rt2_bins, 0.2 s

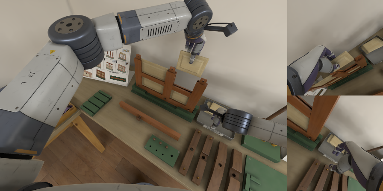R 437 -321 142, 0 0 -100, 87 -50 0, 39, tips 15 20 124, 24 74 126, 6 74 125, -10 41 66, -21 39 60. L 609 -177 384, -3 1 -100, -85 53 3, 5, tips 15 -38 125, 21 -58 127, 3 -58 127, -10 -40 66, -22 -39 59. Base. Head 4 50. Camera 127 6 697, 64 5 -77, 7 -100 0

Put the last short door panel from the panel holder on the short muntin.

0 128 128 128 128 128 128 152 128 128 128 128 128 128 128 128 128 128 128 128 128 128 128 128 128 116 128 126 127 255 128 128 128 128 128 128 128 128 128 128 128 128 128 128 128 128 128 128 128 128
